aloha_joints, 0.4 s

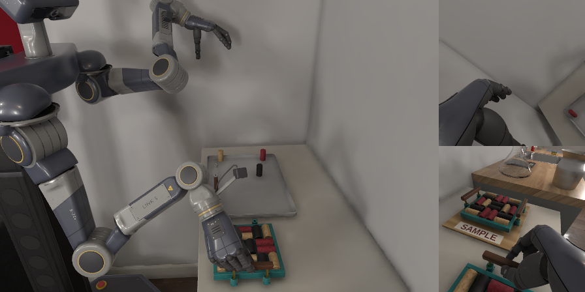R joints 27 26 -31 100 -25 -96 93, 541 -342 926, 50 1 -87, 3 -100 1, 1, tips 18 36 124, 18 59 125, 7 45 63, -10 43 56, -22 42 51. L joints -22 105 43 98 -54 -115 -64, 489 304 1288, 31 8 -95, -95 12 -30, 96, tips 15 12 123, 21 -106 124, 4 -106 125, -13 -107 122, -28 -104 102. Torso joints 577. Base. Camera 464 -827 1471, 3 89 -45, 100 -5 -2
[-0.385, 1.828, 0.749, 1.714, -0.938, -2.010, -1.112, 1.00, 0.015, 0.012, 0.123, 0.021, -0.106, 0.124, 0.004, -0.106, 0.125, -0.013, -0.107, 0.122, -0.028, -0.104, 0.102, 0.478, 0.462, -0.534, 1.749, -0.445, -1.670, 1.624, 0.01, 0.018, 0.036, 0.124, 0.018, 0.059, 0.125, 0.007, 0.045, 0.063, -0.010, 0.043, 0.056, -0.022, 0.042, 0.051, 0.577, 0.000, 0.000, 0.000]

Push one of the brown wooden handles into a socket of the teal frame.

[-0.385, 1.828, 0.749, 1.714, -0.938, -2.010, -1.112, 1.00, 0.015, 0.012, 0.123, 0.021, -0.106, 0.124, 0.004, -0.106, 0.125, -0.013, -0.107, 0.122, -0.028, -0.104, 0.102, 0.481, 0.440, -0.536, 1.736, -0.455, -1.639, 1.637, 0.00, 0.021, 0.057, 0.116, 0.020, 0.039, 0.117, 0.007, 0.045, 0.062, -0.010, 0.043, 0.056, -0.021, 0.041, 0.051, 0.577, 0.000, 0.000, 0.001]
